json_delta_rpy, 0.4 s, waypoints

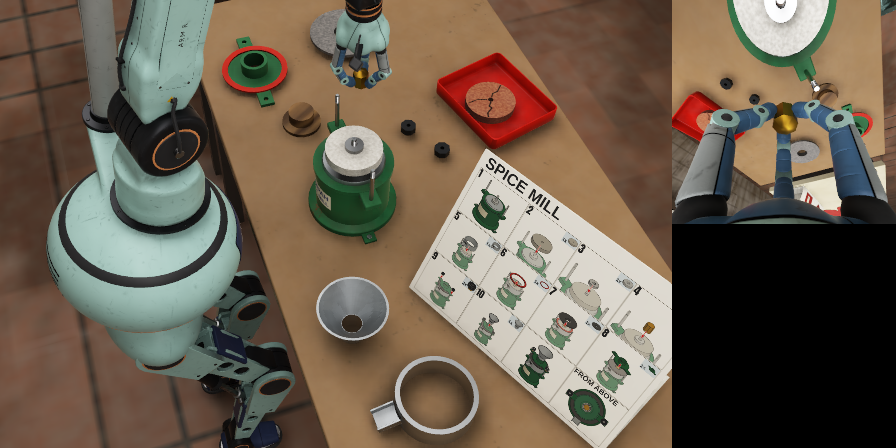R 345 96 224, 1 1 -100, -52 85 0, 20, tips 0 -18 146, 16 9 147, -16 9 146. Base. Camera -63 -894 1275, 20 54 -82, 94 -34 0

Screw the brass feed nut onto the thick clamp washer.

{"arm": {"position": {"x": -30.7, "y": -59.3, "z": 7.4}, "rotation": {"roll": -0.4, "pitch": 0.2, "yaw": 25.0}, "grip": 0.04, "thumb": {"thumb_x": 0.0, "thumb_y": 17.1, "thumb_z": -8.8}, "index": {"index_x": -23.6, "index_y": -14.4, "index_z": -15.5}, "middle": {"middle_x": 22.6, "middle_y": -10.5, "middle_z": -13.7}}, "base": {"forward": -0.1, "left": 0.1, "turn_left": 0.0}}
